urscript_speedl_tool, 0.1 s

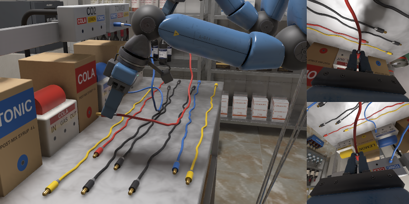R 38 71 1171, -45 87 19, -42 -2 -91, 12. L -103 256 709, -42 91 5, -12 0 -99, 12. Base. Camera 364, 0 31 95, 100 0 0

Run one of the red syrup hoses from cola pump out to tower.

speedl(in_tool([-0.170, 0.061, 0.024, -0.20, 0.11, -0.44]), a=5) # right
rq_move(254) # right
speedl(in_tool([-0.091, -0.047, 0.104, 0.17, 0.00, 0.36]), a=5) # left
rq_move(255) # left
set_base([0.000, 0.000, 0.00])
